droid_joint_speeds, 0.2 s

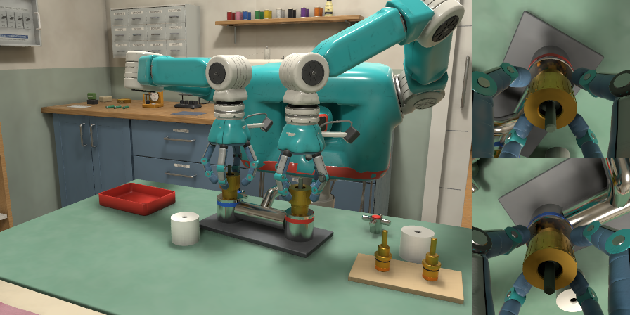R joints 97 39 -75 91 -81 90 -112, 476 -86 96, 0 0 -100, 100 6 0, 51, tips 0 -33 122, 31 0 122, 0 31 122, -32 0 123. L joints 125 29 -119 77 -45 65 111, 515 69 100, 0 1 -100, 50 86 1, 51, tips 0 32 123, 32 0 123, 0 -32 123, -31 0 122. Torso joints 342. Base. Camera 1262 230 338, -91 -35 -23, -36 93 0

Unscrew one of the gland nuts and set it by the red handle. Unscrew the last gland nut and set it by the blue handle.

[0.15, 0.03, -0.19, -0.03, 0.17, -0.11, 2.07, 0.57, 0.000, 0.001, 0.005, 0.000, 0.000, 0.000, 0.000, 0.003, 0.006, 0.000, 0.000, 0.000, -0.16, 0.11, 0.29, 0.02, -0.30, 0.14, -1.97, 0.57, 0.000, 0.000, 0.000, 0.000, 0.000, 0.000, 0.000, 0.000, 0.000, -0.005, 0.000, 0.000, -0.007, 0.000, 0.000, 0.00]
